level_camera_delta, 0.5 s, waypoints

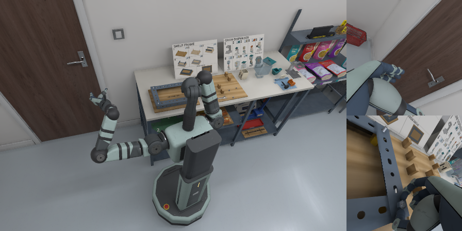R 225 1197 1186, 0 100 -1, 57 1 82, 7, tips 11 25 90, 19 52 92, 6 37 60, -8 34 53. L -412 900 912, -8 5 100, 94 -34 9, 81, tips 13 10 103, 18 -89 104, 3 -89 105, -11 -90 102. Base. Camera 2081, 3 77 64, 100 -4 0

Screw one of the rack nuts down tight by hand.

R501500501500500500493t500511498i500488497m500500500r500500499 L501500500500501500500 B500500500
